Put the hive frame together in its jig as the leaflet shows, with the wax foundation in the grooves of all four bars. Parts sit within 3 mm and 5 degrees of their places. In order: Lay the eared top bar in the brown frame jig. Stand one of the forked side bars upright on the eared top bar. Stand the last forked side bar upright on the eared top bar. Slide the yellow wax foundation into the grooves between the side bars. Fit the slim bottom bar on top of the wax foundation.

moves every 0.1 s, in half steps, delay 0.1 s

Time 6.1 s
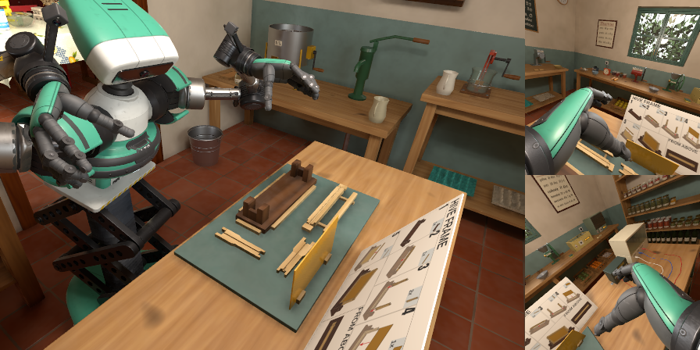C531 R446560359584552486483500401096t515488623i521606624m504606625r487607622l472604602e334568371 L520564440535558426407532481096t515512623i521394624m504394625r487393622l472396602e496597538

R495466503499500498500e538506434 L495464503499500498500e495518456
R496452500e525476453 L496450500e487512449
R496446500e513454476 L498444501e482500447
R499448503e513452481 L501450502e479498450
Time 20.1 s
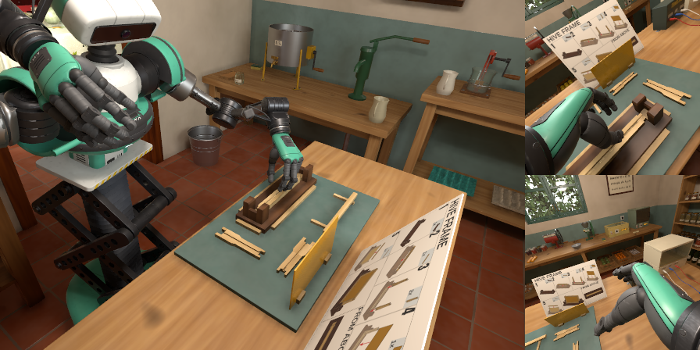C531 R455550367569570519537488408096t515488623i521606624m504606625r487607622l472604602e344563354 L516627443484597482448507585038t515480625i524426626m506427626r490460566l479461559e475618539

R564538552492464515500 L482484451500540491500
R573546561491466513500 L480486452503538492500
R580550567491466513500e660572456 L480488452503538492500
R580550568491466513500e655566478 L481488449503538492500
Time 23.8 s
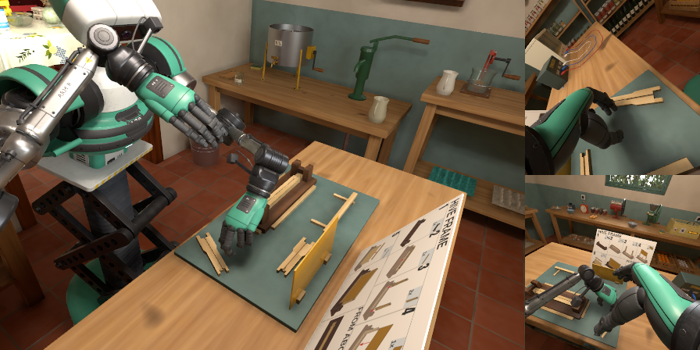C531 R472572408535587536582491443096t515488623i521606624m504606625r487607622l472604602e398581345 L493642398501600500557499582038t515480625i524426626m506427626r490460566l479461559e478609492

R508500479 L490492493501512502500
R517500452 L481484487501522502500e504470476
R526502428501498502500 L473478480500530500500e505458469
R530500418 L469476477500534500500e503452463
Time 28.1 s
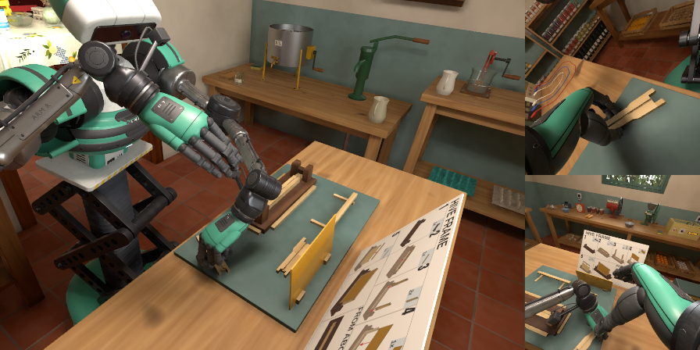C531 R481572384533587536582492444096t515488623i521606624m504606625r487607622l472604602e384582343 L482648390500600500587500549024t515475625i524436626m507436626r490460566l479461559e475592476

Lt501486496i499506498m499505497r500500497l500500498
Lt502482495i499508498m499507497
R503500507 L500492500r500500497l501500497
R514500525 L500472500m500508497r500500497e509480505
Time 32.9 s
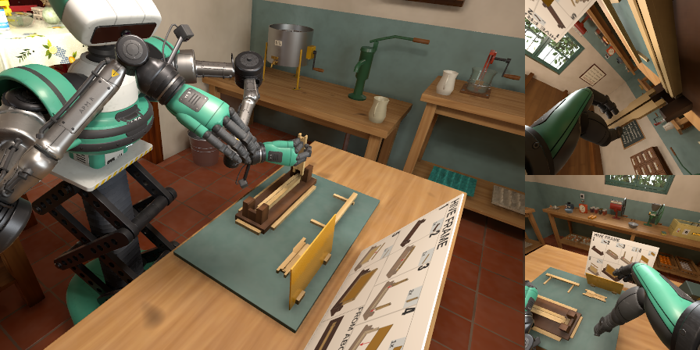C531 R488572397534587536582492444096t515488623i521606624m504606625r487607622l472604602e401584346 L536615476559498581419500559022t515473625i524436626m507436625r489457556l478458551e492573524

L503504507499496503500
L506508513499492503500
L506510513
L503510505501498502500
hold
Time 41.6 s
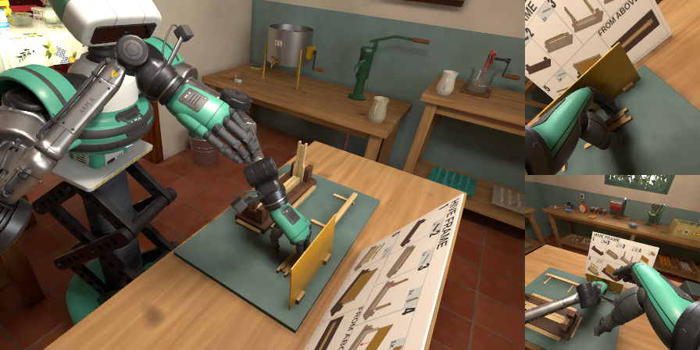C531 R488572396534587536582492444096t515488623i521606624m504606625r487607622l472604602e401584346 L524646391500600501418499558040t515481624i524426626m506426625r490460566l479461560e483591488

L501512502
L501512502
L500510500
L500510500
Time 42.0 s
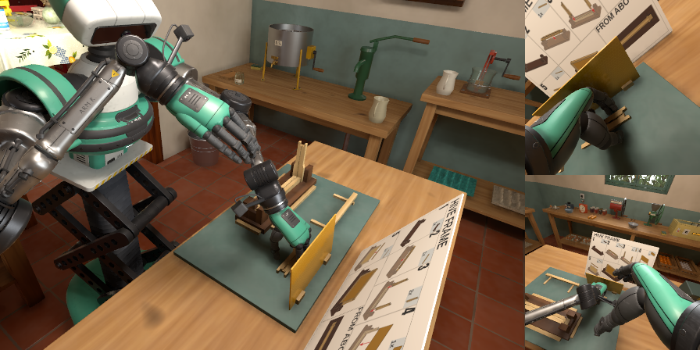C531 R488572396534587536582492444096t515488623i521606624m504606625r487607622l472604602e401584346 L524648391500600501418499558040t515481624i524426626m506426625r490460566l479461560e483593488

L498512501
L500500500
hold
hold
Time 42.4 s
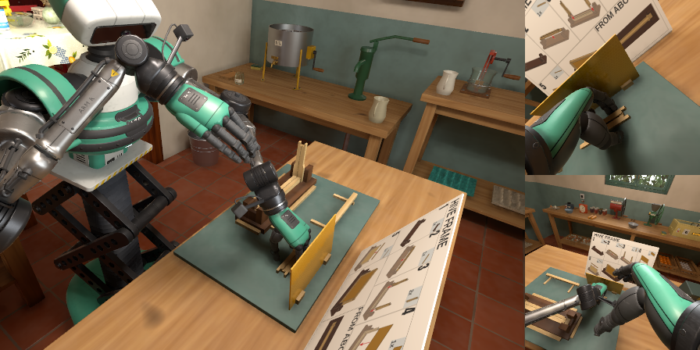C531 R488572397534587536582492444096t515488623i521606624m504606625r487607622l472604602e401584346 L524648391500600501418499558040t515481624i524426626m506426625r490460566l479461560e482593488

hold
Li500499500
hold
Lt500499500i500502500m500501500
Lt500495500i500505500m500505500
hold
Lt500495500i500506500m500505500
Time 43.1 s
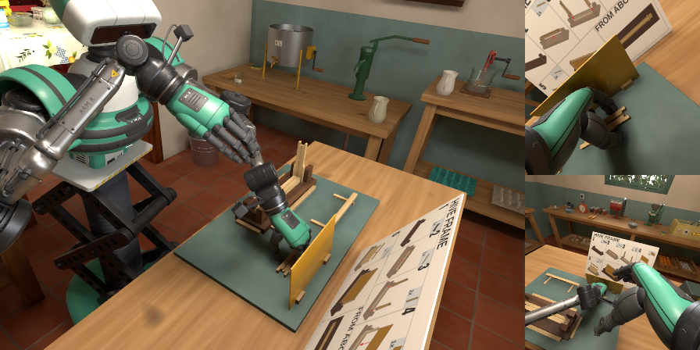C531 R488572396534587536582492444096t515488623i521606624m504606625r487607622l472604602e401584346 L524648391500600501418499558035t515478624i524428626m506428625r490460566l479461560e482593488

Lt500496500i500506500m500505500
Lt500496500i500506500m500505500
L498502501t500496500i500507499m500505500
Lt500501500i500507499m501500500
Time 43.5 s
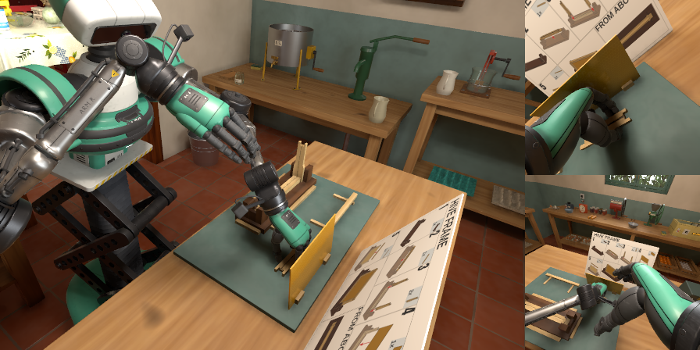C531 R488572396534587536582492444096t515488623i521606624m504606625r487607622l472604602e401584346 L524648391500600501418499558025t515474625i524433626m506434625r490460566l479461560e483593488

Lt500501500i499505500
Lt501494499i499503499m500503499l500500499
Lt501487497i499504498m499506498r500500498l500500497
Lt502482495i499506497m499507497r500500497l501500497
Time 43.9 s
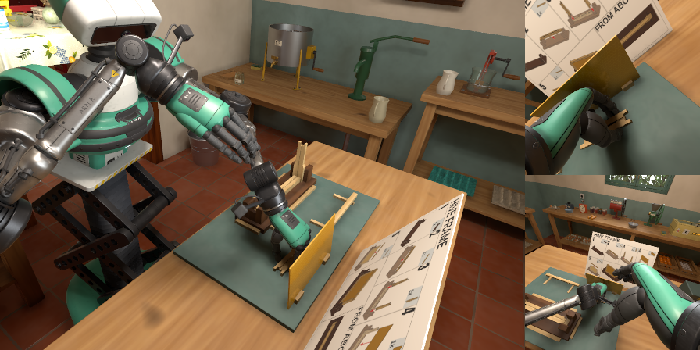C531 R488572396534587536582492444096t515488623i521606624m504606625r487607622l472604602e401584346 L524648391500600501418499558024t515475625i524436626m506435625r490460566l478461559e482593488

L501500502t502484496m500506498r500500497
L495486504i499507498r500500497l501499498
L489466510t501485496r500500497l501499498
L484452518493500503500l500500498
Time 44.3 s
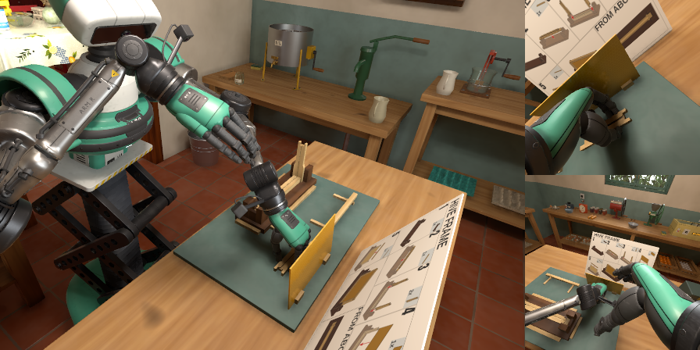C531 R488572396533587536582492444096t515488623i521606624m504606625r487607622l472604602e401584346 L523647391500600501418499558022t515473624i524436625m506435625r490460562l479460556e484592489

L484448527485500509500m499507497r500500497l500500498
L489456534476498515500
L493466536472498520500r500499497l500499498
L495474537469498523500e515516579
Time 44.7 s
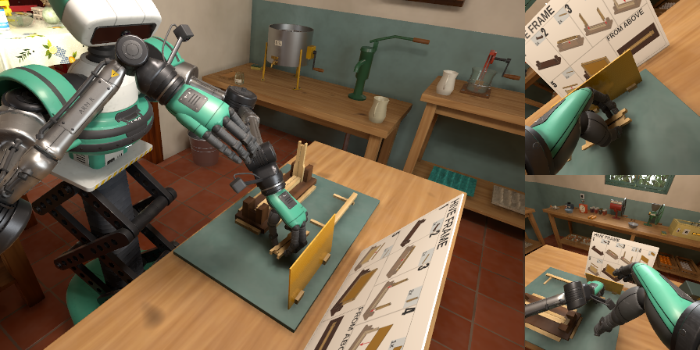C531 R488572397534587536582492444096t515488623i521606624m504606625r487607622l472604602e401584346 L520638397492599489418500557022t515473624i524436625m506435625r490460559l479460554e488593503

L496474539469500523500
L497472541468500522500r500499499l500499498
L495468542468498522500
L494466545468498522500
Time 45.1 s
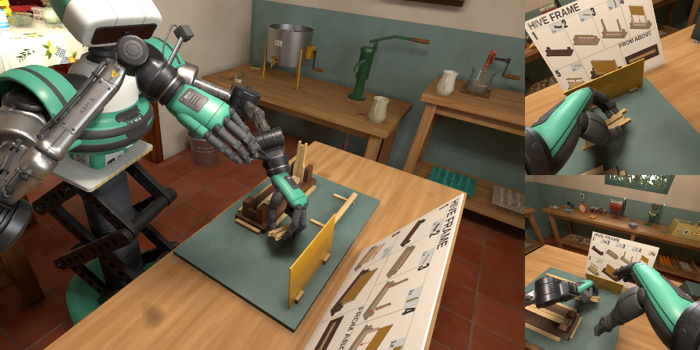C531 R488572396534587536582492444096t515488623i521606624m504606625r487607622l472604602e402584346 L518632404478592467417500556022t515473624i524436625m506435625r490459557l478459552e489597519

L495462546468500522500r499499499
L494458549467500520500
L492456550467500520500
L491456551468500522500
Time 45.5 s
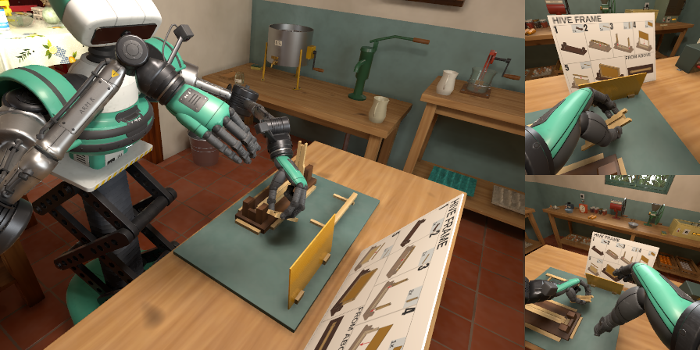C531 R488572396534587536582492444096t515488623i521606624m504606625r487607622l472604602e402584346 L517623413465577447417501555022t515473624i524436625m506435625r490458556l478458551e486601534

L491454553468500522500
L492456550470500521500e476506562
L492460548470500521500e474506558
L491468546468500522500e469512552
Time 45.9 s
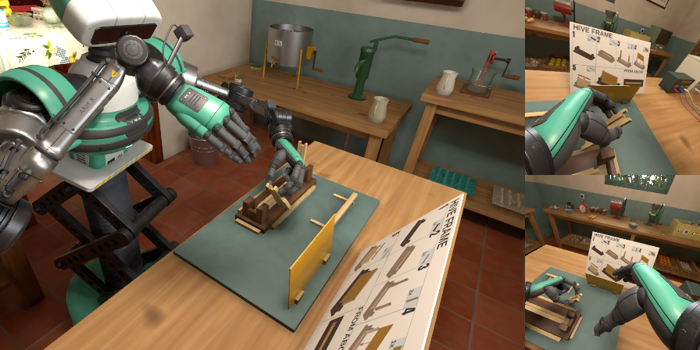C531 R488572397534587536582492444096t515488623i521606624m504606625r487607622l472604602e401584346 L514613422455558432416500555022t515473624i524436625m506435625r490458556l478458551e481603547

L492478544468500522500
L494484540468500522500
L493490536468500522500
L492494535467500520500
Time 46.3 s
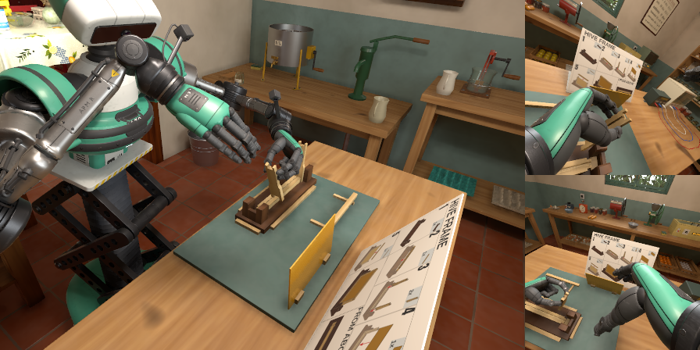C531 R488572397534587536582492444096t515488623i521606624m504606625r487607622l472604602e401584346 L513608431449533421416500554022t515473624i524436625m506435625r490458556l478458551e474608555

L494498534467498520500
L493508532470500521500
L493518528472500520500
L494524520478500515500
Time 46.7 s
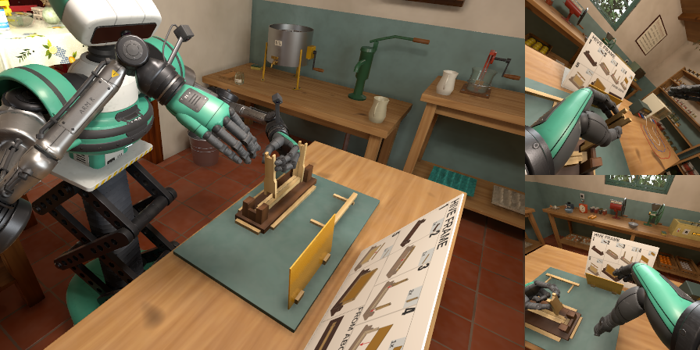C531 R488572397534587536582492444096t515488623i521606624m504606625r487607622l472604602e401584346 L511607437446508416416500554022t515473624i524436625m506435625r490458556l478458551e464618557

L498528510
L499520503496500502500
hold
Lt500486496r500499499
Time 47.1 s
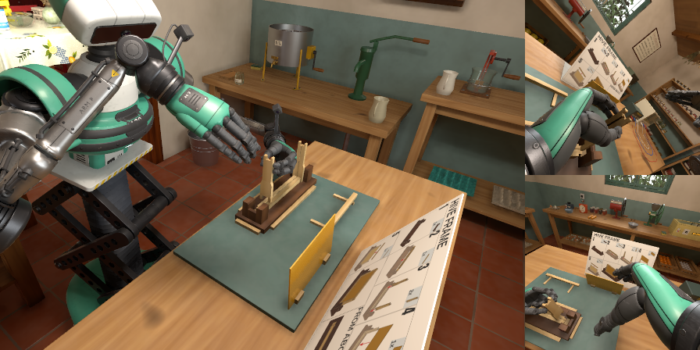C531 R488572396534587536582492444096t515488623i521606624m504606625r487607622l472604602e401584346 L511611439447499415415500553022t515473624i524436625m506435625r490458556l478458551e461623556

hold
hold
L491506491503504501500
L485512483504508505500
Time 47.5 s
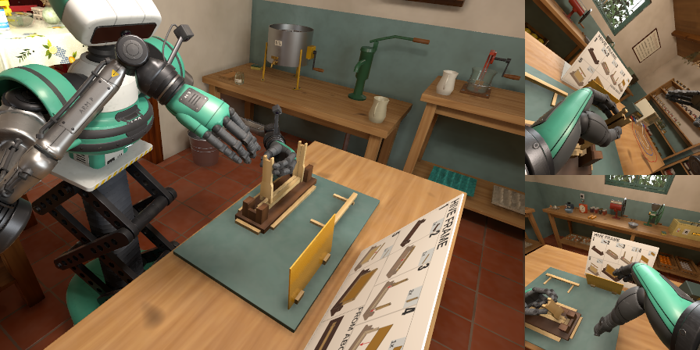C531 R488572397534587536582492444096t515488623i521606624m504606625r487607622l472604602e401584346 L511611439446499416416500554022t514473624i524436625m506435625r490457556l478458551e461623556

L485516483
L491518491503504501500
hold
L498502501500500500500
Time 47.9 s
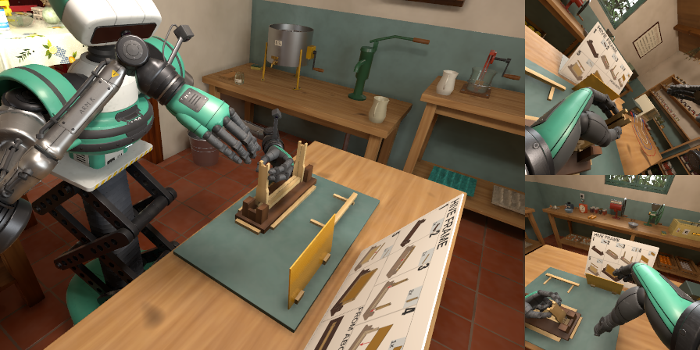C531 R488572396534587536582492444096t515488623i521606624m504606625r487607622l472604602e401584346 L508615437443500418418497557022t514473624i524436625m506435625r490457556l478458551e461624554

L500500500
hold
hold
hold
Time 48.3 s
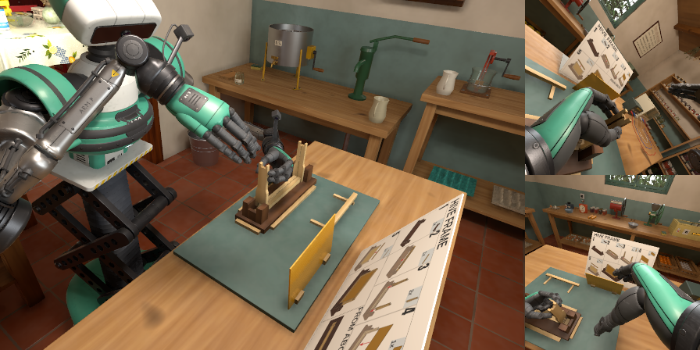C531 R488572396534587536582492444096t515488623i521606624m504606625r487607622l472604602e401584346 L508615436443499418418497557022t514473624i524436625m506435625r490457556l478458551e461624554

L497498499501500502500
L496500497504500503500
L497504495
L498508496
L499510498e501498502
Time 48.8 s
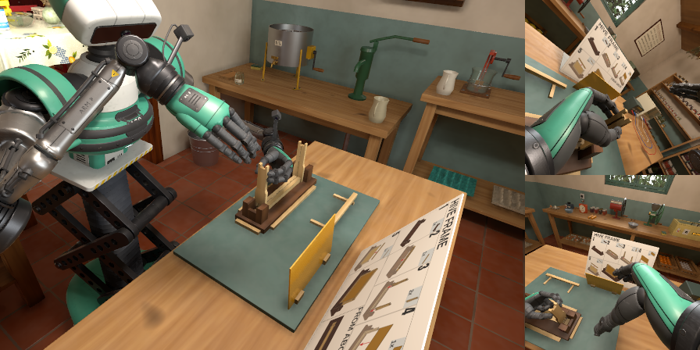C531 R488572397534587536582492444096t515488623i521606624m504606625r487607622l472604602e401584346 L508616436443500418418495557022t514473624i524436625m506435625r490457556l478458551e462624554

L500510500e501498502
L500510500e498502501
L498512501501500502500e495506498
L500512500e495506498
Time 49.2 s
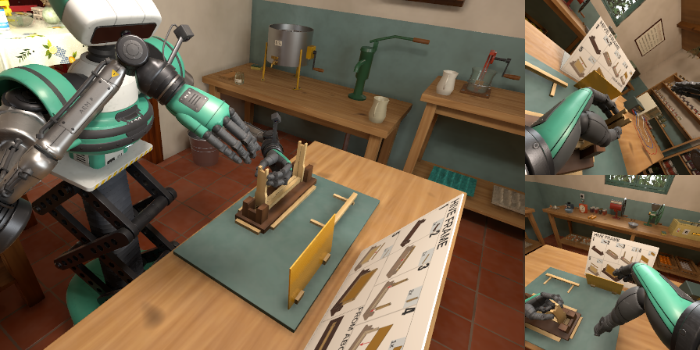C531 R488572397534587536582492444096t515488623i521606624m504606625r487607622l472604602e401584346 L508618436443500418418495557022t514473624i524436625m506435625r490457556l478458551e461624555

L500510500t502485496e496506497
L500510500e496506497
L500510500e496504497
L500508500e497504499
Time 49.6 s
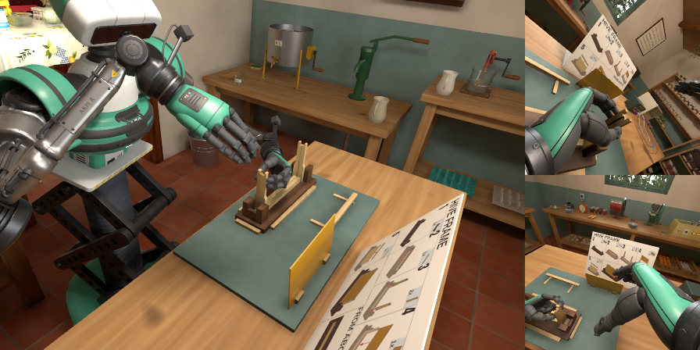C531 R488572396533587536582492444096t515488623i521606624m504606625r487607622l472604602e401584346 L508620436443500418418494557022t514473624i524436625m506435625r490457556l478458551e461625554

L498508501e498502501
L500498500
hold
hold
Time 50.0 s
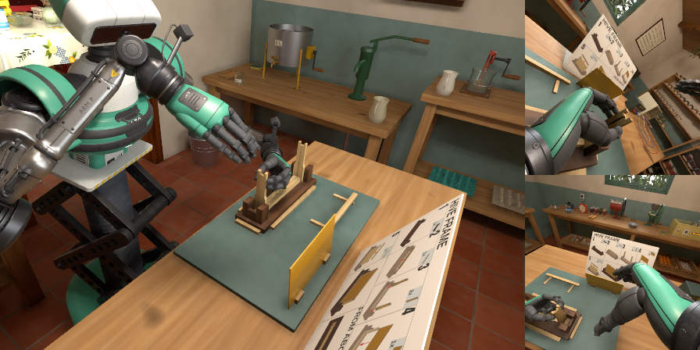C531 R488572397534587536582492444096t515488623i521606624m504606625r487607622l472604602e401584346 L508620436443500418418494557022t515473624i524436625m506435625r490457556l478458551e461625554

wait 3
Lt500492498i499504499m500504499
L501498502t501500500i500501500m500501500
Lt500501500i500499500m500499500
Lt500501500i500498500m500498500
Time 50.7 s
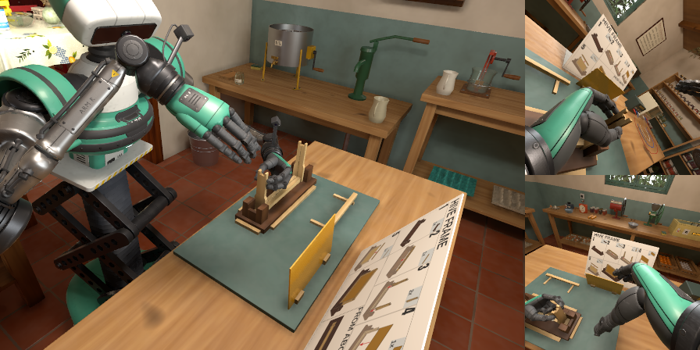C531 R488572396534587536582492444096t515488623i521606624m504606625r487607622l472604602e401584346 L508620436443500418418494557024t515474624i524436625m506435625r490457556l478458551e461625554

Lt500501500i500497500m500497500
L500500500t500502500i500497500m500497500
Lt500506500i500493500m500494500r500500503l500501503
Lt500505500r500501503
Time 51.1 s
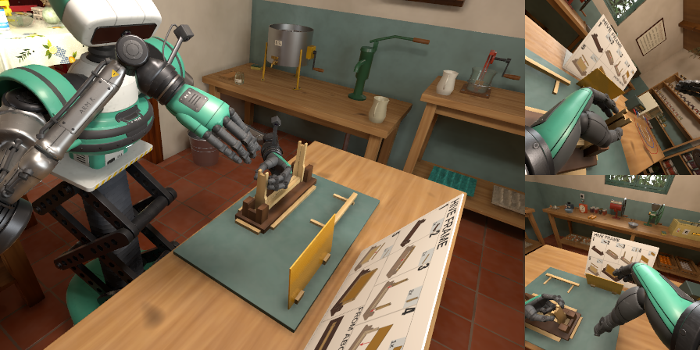C531 R488572397534587536582492444096t515488623i521606624m504606625r487607622l472604602e401584346 L508620436443500418418494557031t515477624i524431625m506430625r490457556l478459551e461625554

Lm500496500r500502507l501502506
Lt500497500i500501500m500501500r500502508l501502507
L508492512t500494500i500505500m500505500
L517484527
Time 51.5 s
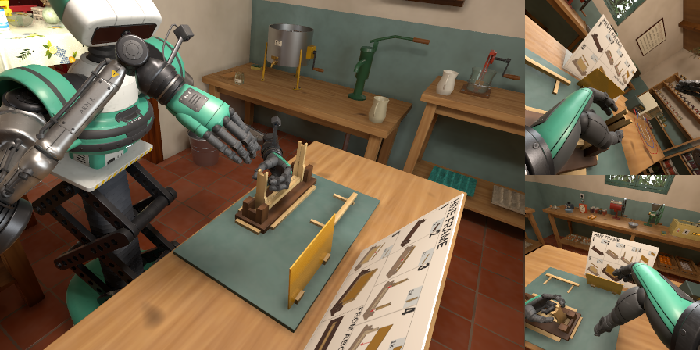C531 R488572396534587536582492444096t515488623i521606624m504606625r487607622l472604602e401584346 L508620437443500418418494557033t515477624i524429625m506429625r490460565l479461559e461624554

L524466528506500493500t500498500i499501500m501500500
L522446514513498485500t501494499i499502499m500502499r500500499l500500499
L518428492521498479500t500501500i499500500m501500500r500500501l501500500
L513428472526498475500t500496499i500503500m500503500r500500499l500500499
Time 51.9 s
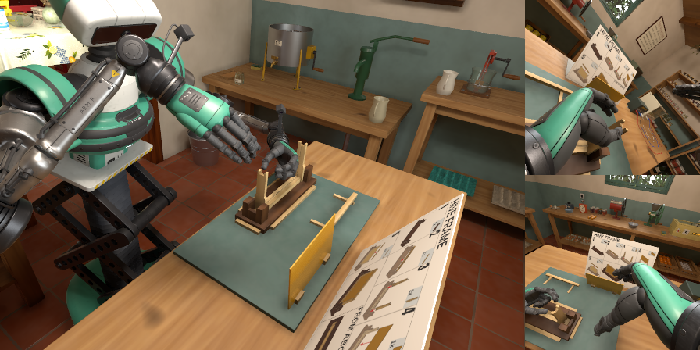C531 R488572397534587536582492444096t515488623i521606624m504606625r487607622l472604602e401584346 L513611439444512418417497556025t515472624i523432625m506432625r490460565l479461559e466616558

L520442449525496473500t500492498i500505499m500505499r500500497l501499498
L530466427526496475500t501487497i500507499m499507498r500500497l501500497
L537486405526496475500t500503501i500499500m500499500r500500501l500500501
L540498395524496476500
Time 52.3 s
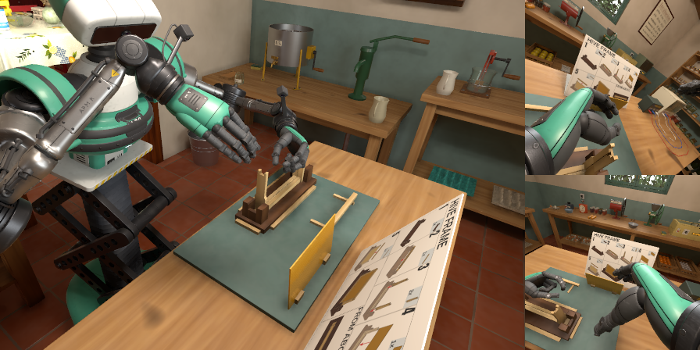C531 R488572397534587536582492444096t515488623i521606624m504606625r487607622l472604602e401584346 L519604426450536421416502554012t516464622i523437624m506437624r490460563l479461557e479606548

L540504391524496476500l500500502
L540506391524496476500r500500501
L540508393525496477500e533456390
L538508396523496478500
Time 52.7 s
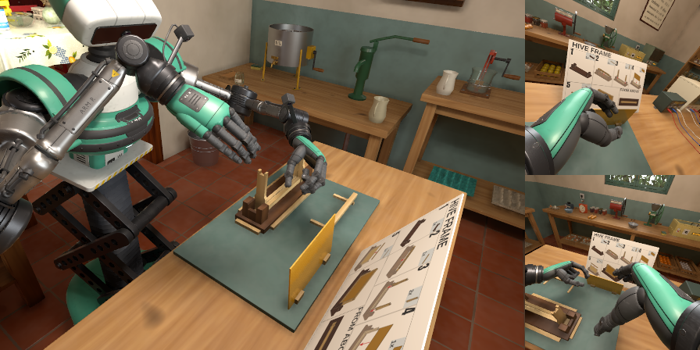C531 R488572397534587536582492444096t515488623i521606624m504606625r487607622l472604602e402584346 L528605404460557428416508553025t515473624i523433625m506433625r490460566l479461559e488599526

L533506410522496476500
L524504425524496476500
L516502444526494475500
L507500459526494475500
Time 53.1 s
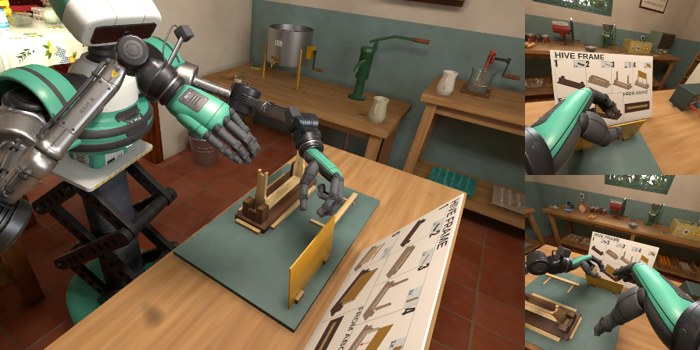C531 R488572396533587536582492444096t515488623i521606624m504606625r487607622l472604602e401584346 L534607389473574438416513553025t515473624i523433625m506433625r490460566l479461559e490590507

L503514472520496477500
L502532481517498483500
L502542490511498490500
L500534496
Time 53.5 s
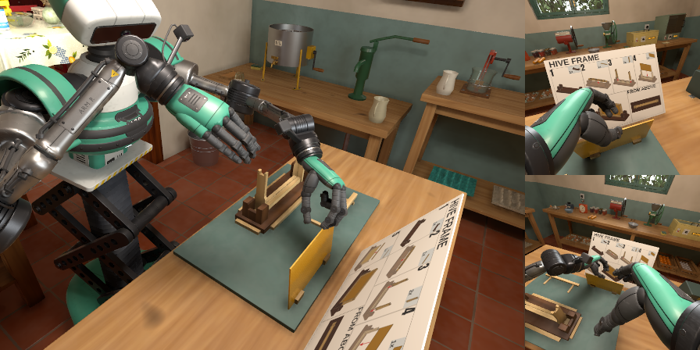C531 R488572396534587536582492444096t515488623i521606624m504606625r487607622l472604602e401584346 L535612385483584448417517553025t515473624i523433625m506433625r490460566l479461559e489588501

L500522500
hold
hold
hold
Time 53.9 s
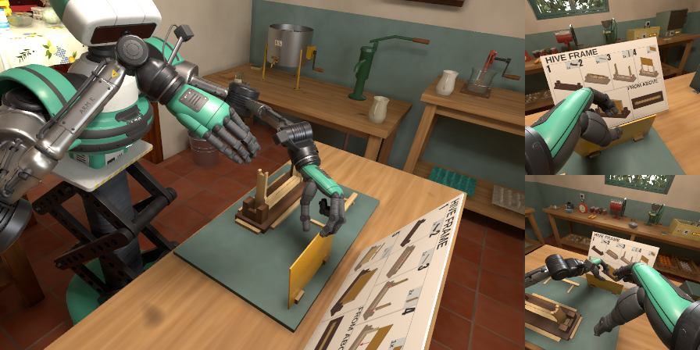C531 R488572396534587536582492444096t515488623i521606624m504606625r487607622l472604602e401584346 L535615385484584448417517553025t515473624i523433625m506433625r490460566l479461559e488589501

hold
L505506506t500497500i500502501m500503501
L511512510503500501500t500496499i501500500m500501500
L511518508t501491498i500503499m500503499r500500498l500500499
L504520503t500499500i500501500m500501500r500500501l500500501
L500524500t500496500i500503500m500503500r500500499l500500499
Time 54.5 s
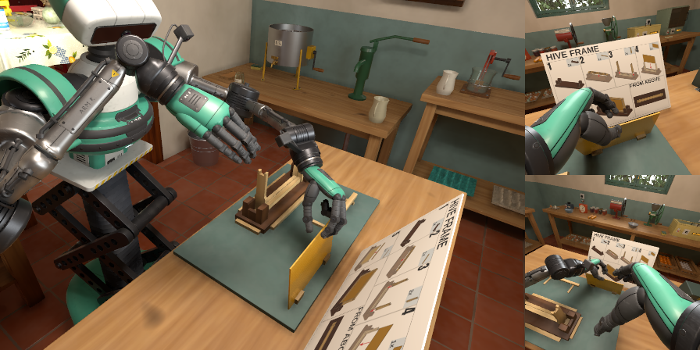C531 R488572397534587536582492444096t515488623i521606624m504606625r487607622l472604602e401584346 L537618386483584449417516553017t516468623i524435625m506435624r490460565l479461559e488590501

L500524500t500493498i499505499m500505499r500500497l501499498
L500522500t500503500i500501500m500500501r500500501l501500500e500504500
L498520501t500505501i500498501m500498501r500500502
L500512500m500497501r500500502l500500502
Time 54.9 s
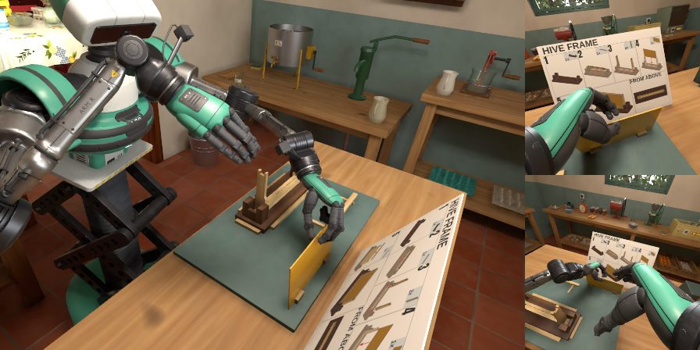C531 R488572396534587536582492444096t515488623i521606624m504606625r487607622l472604602e401584346 L537623386484584449417516553013t516466623i523438625m506438625r490460565l479461558e488592501

hold
hold
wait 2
Lt500495500i500506500m500505500
hold
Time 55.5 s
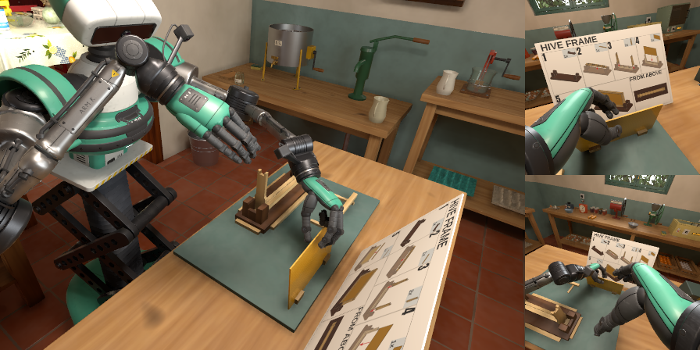C531 R488572396534587536582492444096t515488623i521606624m504606625r487607622l472604602e401584346 L537624386484584449417516553018t515470624i524436626m506436625r490460566l479461560e488592501

Lt500495500i500507500m500505500
Lt500496500i500507500m500506500
Lt500496500i500507500m500505500
Lt500496500i500507499m500506500
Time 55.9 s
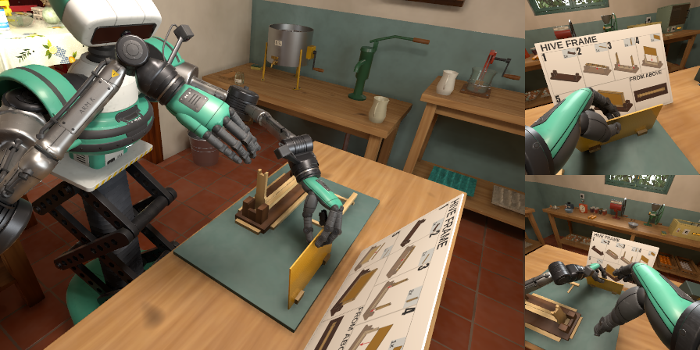C531 R488572396534587536582492444096t515488623i521606624m504606625r487607622l472604602e401584346 L537624386484584449417516553004t516464624i524445626m506444626r490460566l479461560e488592501

Lt499496500m500506500
Lt499496500i500502499
Lt500497499i499504499m500501499
Lt501492497i498506498m499503497r500500498l500500498
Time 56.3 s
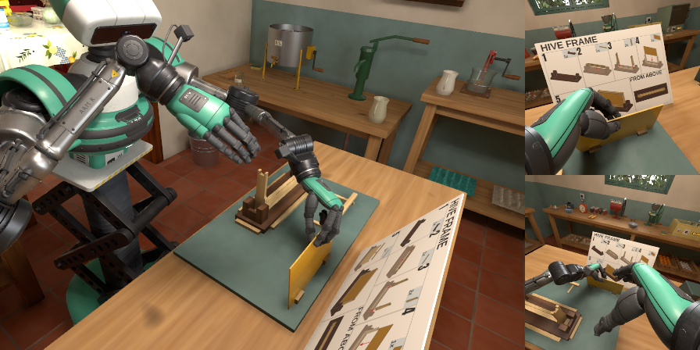C531 R488572396534587536582492444096t515488623i521606624m504606625r487607622l472604602e401584346 L537624386484584449417516553000t515462625i524447626m507447626r490460566l479461560e488592501

Lt501488495i498508497m499504496r500500497
Lr500500497l501500497
L498488501i498508497m500505498r500500497
L499468503r500500497l501499498
L500448504r500500497l501500498
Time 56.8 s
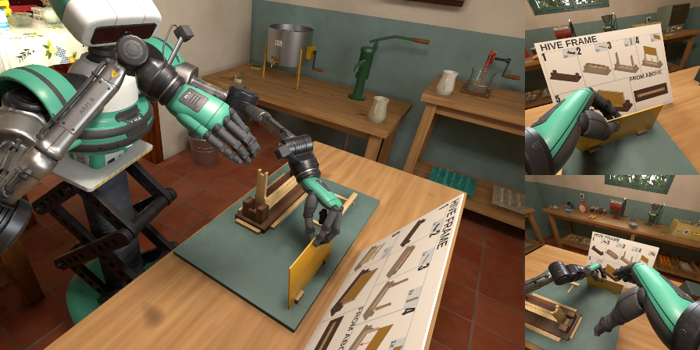C531 R488572396533587536582492444096t515488623i521606624m504606625r487607622l472604602e401584346 L537623386483585449417516553000t515461624i524448626m506447625r490460562l479461556e488591501

L497438512500500500500t502489496r500500497l500500498
L493440532501500502500
L489444556r500499497l500500498
L487444577502500504500e515480579
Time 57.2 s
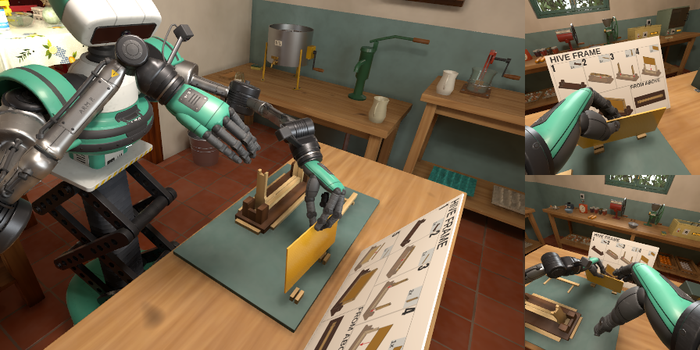C531 R488572396534587536582492444096t515488623i521606624m504606625r487607622l472604602e401584346 L536611390483585449417515553000t515461624i524449626m507447625r490460559l479460554e490587508

L482446590l500499498e511480590
L480448595502500504500e505482590
L480450595503500505500r499499499
L482448594
